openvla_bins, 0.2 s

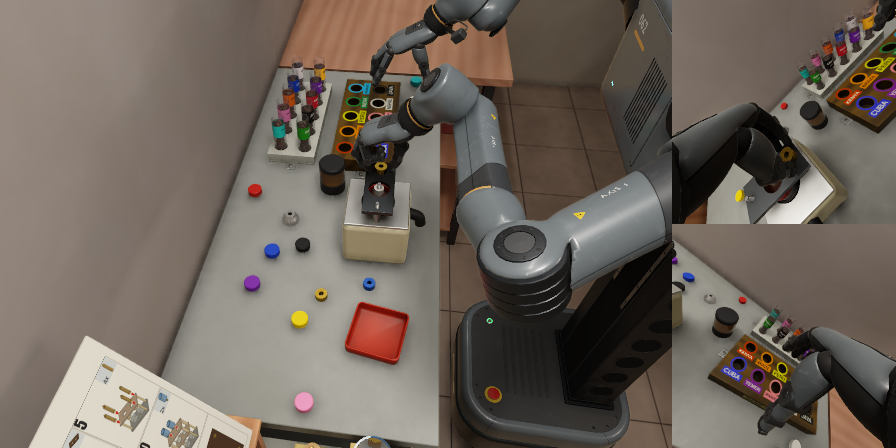R 148 -323 1116, 1 65 76, -99 -12 12, 96, tips 17 -13 122, 29 106 123, 6 107 125, -18 107 121. L 87 -118 966, 3 65 76, 94 24 -24, 24, tips 16 -25 124, 25 -65 124, 6 -66 124, -13 -42 56. Base. Camera 1642, -2 -65 -76

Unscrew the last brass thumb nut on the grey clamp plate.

128 128 128 128 128 128 255 128 128 128 128 128 128 128 128 128 128 128 128 129 127 128 131 182 191 66 128 128 128 128 128 128 128 127 128 128 128 130 128 128 128
